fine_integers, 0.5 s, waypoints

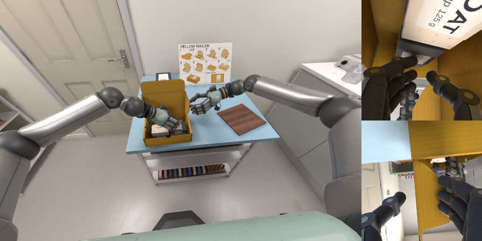R 621 -121 135, -4 93 -35, -100 -4 2, 48, tips 0 -34 145, 23 32 146, 0 32 147, -23 32 146. L 562 -26 83, 24 -68 -69, 94 33 1, 13, tips 0 16 145, 23 -15 146, 0 -14 147, -23 -15 147. Base. Head -6 47. Camera 132 -8 549, 68 -7 -73, -10 -99 0
62091,-12133,13536,-14955,14632,10565,4768,0,-3361,14503,2303,3211,14634,0,3178,14681,-2303,3208,14648,56199,-2569,8339,13941,19643,-5945,1280,0,1601,14482,2303,-1510,14640,0,-1448,14667,-2303,-1461,14655,0,0,0,-1011,8192

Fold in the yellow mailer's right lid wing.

62601,-7035,13188,-14617,15012,11153,1952,0,-1453,14017,2303,2222,14478,0,2146,14492,-2303,2215,14481,55787,-2647,6566,14029,19782,-5911,1214,0,1584,14503,2303,-4066,15202,0,-1427,14683,-2303,-1494,14666,0,0,-1,-1014,8193
